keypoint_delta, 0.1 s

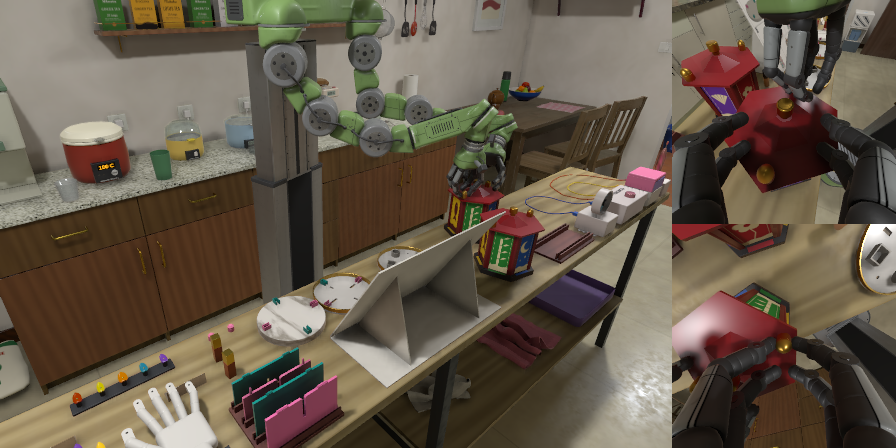R 406 535 1272, -4 98 17, -97 0 -22, 14, tips 19 -15 147, 18 15 147, -18 12 146, -18 -11 146. L 482 529 1333, -45 57 -69, -84 0 54, 80, tips 19 48 147, 18 -48 146, -18 -48 147, -18 48 146. Base. Camera 709, 0 46 89, 100 0 0

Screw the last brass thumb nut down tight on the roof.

R501500499486500498512500504t499527485i500461475m500466478r500535477 L499504500500500500500500500t500500500i500499500m500499500r500500501 B500500500
